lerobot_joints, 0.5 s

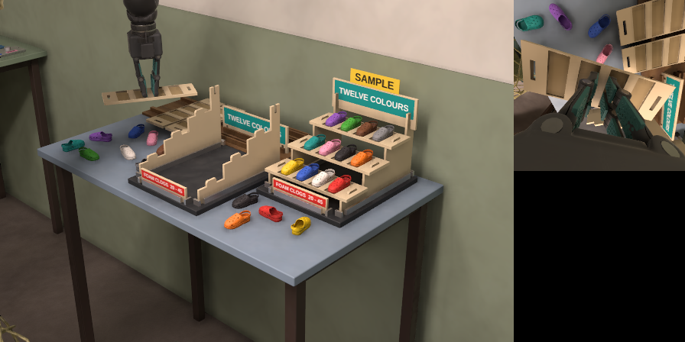R joints 144 4 25 109 -28 -41 -25, 679 -33 172, 1 0 -100, 91 -42 1, 16. Torso joints 614. Base. Camera -283 -1617 793, 58 69 -43, 76 -65 -2
{"j1.pos": 143.6, "j2.pos": 3.9, "j3.pos": 25.5, "j4.pos": 109.3, "j5.pos": -27.8, "j6.pos": -41.1, "j7.pos": -24.5, "grip.pos": 14, "t1.pos": 614.4, "forward.pos": 0.0, "left.pos": 0.0, "turn_left.pos": 0.0}

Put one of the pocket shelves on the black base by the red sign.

{"j1.pos": 151.8, "j2.pos": 6.5, "j3.pos": 15.9, "j4.pos": 119.0, "j5.pos": -22.6, "j6.pos": -37.2, "j7.pos": -13.0, "grip.pos": 7, "t1.pos": 614.3, "forward.pos": -0.1, "left.pos": 0.0, "turn_left.pos": 0.0}
